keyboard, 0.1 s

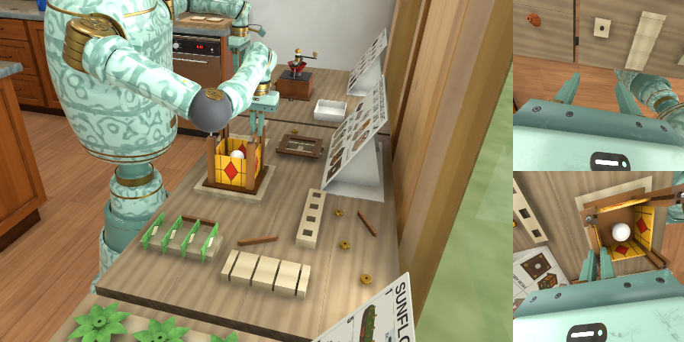R 14 483 1041, -1 100 0, -97 -1 26, 9. L -53 427 1501, 2 100 1, -34 1 -94, 64. Base. Camera 1468, 1 51 86, 100 -3 0

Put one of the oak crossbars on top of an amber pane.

R> f1 x8
